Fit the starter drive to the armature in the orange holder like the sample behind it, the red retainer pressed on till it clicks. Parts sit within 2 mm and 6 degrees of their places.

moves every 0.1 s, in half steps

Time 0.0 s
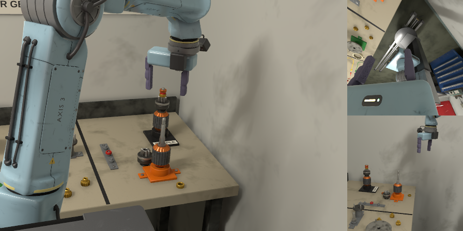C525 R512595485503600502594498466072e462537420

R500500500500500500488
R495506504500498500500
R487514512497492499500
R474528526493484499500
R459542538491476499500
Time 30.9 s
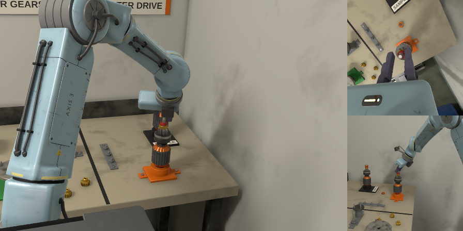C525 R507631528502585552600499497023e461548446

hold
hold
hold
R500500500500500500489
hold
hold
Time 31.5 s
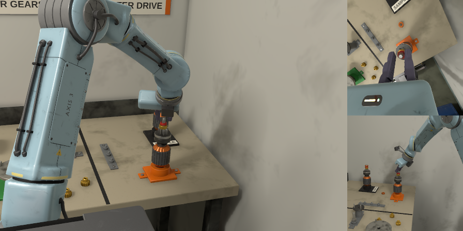C525 R507631528502585552600499497016e461548446

hold
R500500500
R498502501
R496504500
R497508499
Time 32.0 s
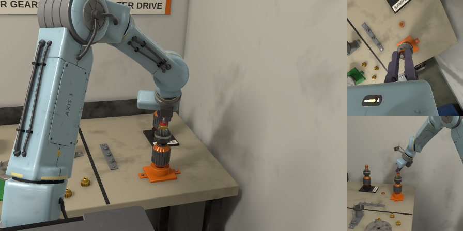C525 R506631528502585552600499497012e460547446

R498512501
R500514500
R500520500
R500528500
R501534502
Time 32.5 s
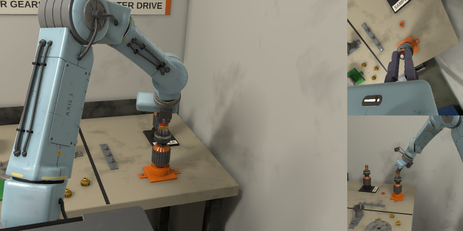C525 R506632527502584554600499497013e461547446

R498538501
R498534501
R498522501
R498510501
R498498501
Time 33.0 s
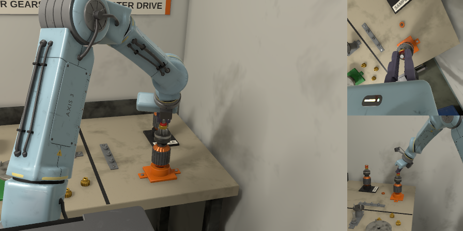C525 R506632527502585553600500497012e461548446

R500492500
R501492502
hold
hold
hold
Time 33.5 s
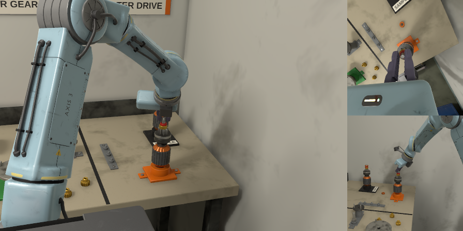C525 R506631528502585552600499497012e460547446

R499488492499500498520
R497478488497496497500
R493472505491486495500
R492476529483476490500
R491488541479472487500
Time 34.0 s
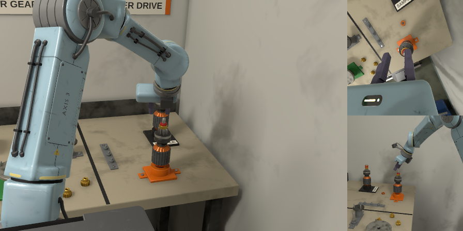C525 R505626529502589546600495507032e458548446

R492496540479472487500
R495510535479472487500
R493522531479470485500
R494530528479470485500
R495534526479472487500
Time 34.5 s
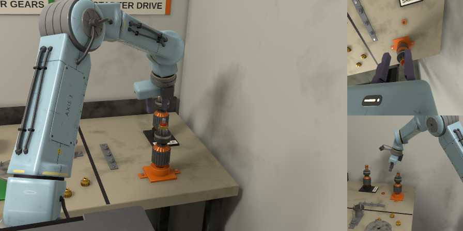C525 R503629538504596529592486536032e457556459

R497538525479472487500
R496540523479472487500
R495542524479470487500
R496542523479470487500
R498544520479472487500
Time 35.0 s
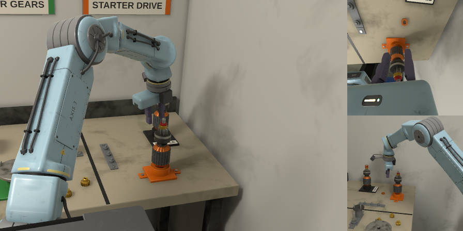C525 R502640545511599511577485562032e457567471

R498546520479472487500
R496546521479472487500
R496546523481470486500
R498546522481470486500
R498544520479472487500
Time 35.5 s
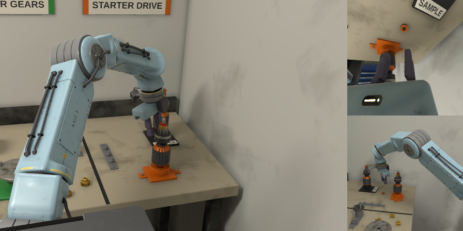C525 R501652550522597497555490583032e456581481

R498546520479472485500
R498544520481472486500
R499536518485478489500
R500526511488486492500
R500514506494492496500
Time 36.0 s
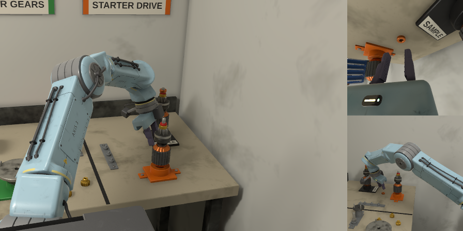C525 R501663555535593487535500594032e454594488

hold
hold
hold
hold
R506508500
R513520499
